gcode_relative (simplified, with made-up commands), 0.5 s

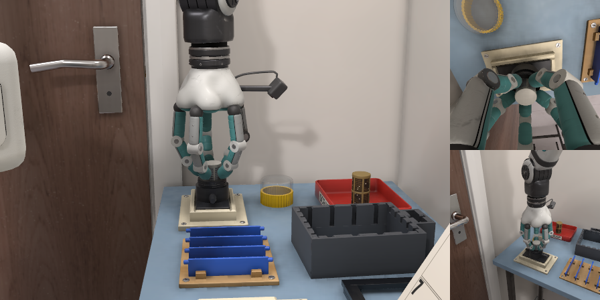R 612 95 76, 0 0 -100, -91 41 0, 26, tips 0 -21 147, 21 -7 147, 13 18 147, -12 17 147, -19 -6 147. Camera -43 -414 307, 78 58 -24, 59 -81 -1

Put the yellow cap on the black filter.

G91 G1 X0.3 Y0.1 Z10.6 A0.0 B0.0 C0.0 S51.7
M100 (thumb) 0.0 -14.8 -0.2
M100 (index) 13.2 -4.3 -0.1
M100 (middle) 8.9 12.2 -0.1
M100 (ring) -9.5 11.8 -0.1
M100 (little) -14.6 -5.3 -0.1
